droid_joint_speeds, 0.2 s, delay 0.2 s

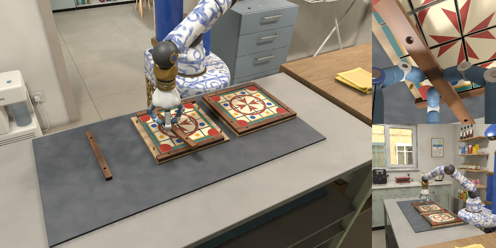R joints -5 45 -62 95 44 66 -110, 453 -290 69, 2 -1 -100, 76 65 1, 25, tips 0 -21 132, 19 11 133, -17 9 132. Torso joints 519. Base. Camera 1179 -601 680, -70 37 -61, 46 89 1

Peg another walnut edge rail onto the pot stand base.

[-0.99, -0.28, -0.36, 0.72, -0.02, -0.30, 0.60, 0.93, 0.000, 0.005, -0.001, 0.000, 0.000, 0.000, 0.000, 0.000, 0.000, 0.002, 0.000, 0.000, 0.00]
